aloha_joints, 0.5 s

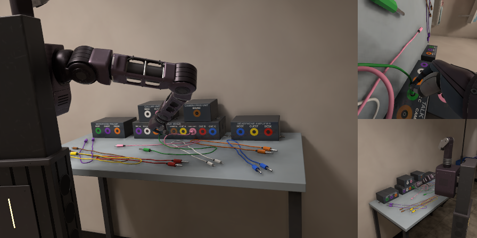R joints 37 77 -72 105 17 -2 -11, 480 -300 49, 75 -19 -63, 25 97 0, 0, tips 16 33 103, 14 45 105, 5 37 56, -8 35 50, -17 34 46. Torso joints 645. Base. Camera -842 -548 363, 97 12 -19, 10 -99 -8
[0.652, 1.348, -1.263, 1.839, 0.295, -0.039, -0.194, 0.00, 0.016, 0.033, 0.103, 0.014, 0.045, 0.105, 0.005, 0.037, 0.056, -0.008, 0.035, 0.050, -0.017, 0.034, 0.046, 0.645, 0.000, 0.000, 0.000]

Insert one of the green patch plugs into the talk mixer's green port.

[0.805, 1.304, -1.411, 1.737, 0.320, 0.004, -0.195, 0.01, 0.013, 0.028, 0.104, 0.013, 0.050, 0.104, 0.005, 0.037, 0.060, -0.008, 0.035, 0.051, -0.018, 0.033, 0.048, 0.644, 0.000, 0.000, 0.000]
